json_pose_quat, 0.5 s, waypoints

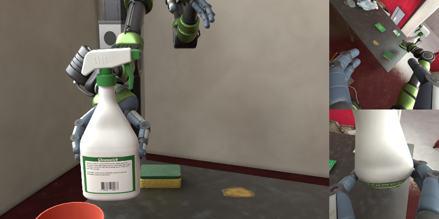R 339 -965 144, 30 -76 -57, -93 -36 0, 95, tips 0 -56 145, 12 56 147, -12 57 146. L 365 -528 392, 38 -68 -63, -69 -66 29, 104, tips 0 61 145, 12 -60 147, -12 -60 147. Camera 624 -1460 364, -33 91 -25, 94 34 0
{"right": {"position": [0.339, -0.965, 0.144], "rotation": [0.263, 0.733, -0.499, 0.381], "gripper": 0.095, "thumb": [0.000, -0.056, 0.145], "index": [0.012, 0.056, 0.147], "middle": [-0.012, 0.057, 0.146]}, "left": {"position": [0.365, -0.528, 0.392], "rotation": [0.285, 0.852, -0.297, 0.324], "gripper": 0.104, "thumb": [0.000, 0.061, 0.145], "index": [0.012, -0.060, 0.147], "middle": [-0.012, -0.060, 0.147]}}

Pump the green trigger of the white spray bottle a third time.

{"right": {"position": [0.335, -0.992, 0.092], "rotation": [0.266, 0.729, -0.503, 0.380], "gripper": 0.080, "thumb": [0.000, -0.029, 0.145], "index": [0.012, 0.035, 0.147], "middle": [-0.012, 0.035, 0.146]}, "left": {"position": [0.365, -0.527, 0.392], "rotation": [0.284, 0.853, -0.295, 0.325], "thumb": [0.000, 0.062, 0.145], "index": [0.012, -0.060, 0.146], "middle": [-0.012, -0.059, 0.147]}}
